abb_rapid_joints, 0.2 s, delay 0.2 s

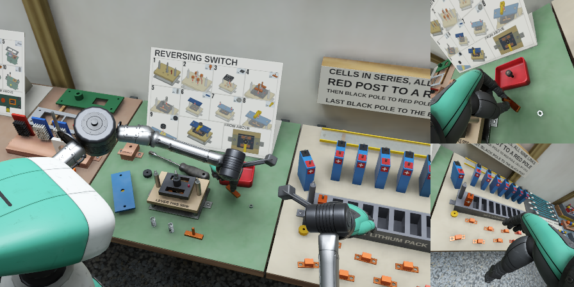R joints 74 65 -39 109 -113 89 -147, 535 -309 1068, 0 0 -100, 100 0 0, 96, tips 15 -12 123, 21 106 124, 4 106 125, -13 107 122, -28 104 102. L joints 111 10 -115 74 75 -88 117, 605 64 907, 0 0 -100, -60 -80 0, 0, tips 15 -38 125, 16 -57 126, 7 -44 66, -10 -41 59, -21 -40 54. Torso joints 224. Base. Camera -41 -550 1926, 50 52 -69, 68 -73 -5
T_ROB_R: MoveAbsJ [73.8,65.3,-39.4,108.7,-113.2,89.2,-147.1], vmax, fine, tool0;
T_ROB_R: g_MoveTo 96.0;
T_ROB_R: Set_thumb [14.9,-12.0,123.1];
T_ROB_R: Set_index [21.1,105.6,124.2];
T_ROB_R: Set_middle [3.9,106.3,125.3];
T_ROB_R: Set_ring [-12.5,106.7,121.6];
T_ROB_R: Set_little [-28.2,104.4,102.2];
T_ROB_L: MoveAbsJ [111.2,9.7,-114.8,73.8,75.0,-88.2,117.4], vmax, fine, tool0;
T_ROB_L: g_MoveTo 0.0;
T_ROB_L: Set_thumb [15.3,-38.4,124.7];
T_ROB_L: Set_index [16.5,-56.9,125.8];
T_ROB_L: Set_middle [6.6,-44.2,66.4];
T_ROB_L: Set_ring [-9.7,-41.0,59.0];
T_ROB_L: Set_little [-21.1,-40.1,53.6];
Set_torso [223.6];
Set_base [0.0,0.0,0.0];

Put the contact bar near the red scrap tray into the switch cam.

T_ROB_R: MoveAbsJ [73.3,65.4,-39.5,108.8,-113.3,88.7,-147.0], vmax, fine, tool0;
T_ROB_L: MoveAbsJ [120.1,17.4,-112.1,85.0,81.8,-97.9,123.7], vmax, fine, tool0;
T_ROB_L: Set_thumb [16.3,-46.4,122.7];
T_ROB_L: Set_index [17.4,-48.9,123.9];
T_ROB_L: Set_middle [6.6,-44.2,67.4];
T_ROB_L: Set_ring [-10.0,-42.0,59.2];
T_ROB_L: Set_little [-21.3,-41.1,53.8];
Set_torso [226.5];
Set_base [0.0,0.1,0.0];
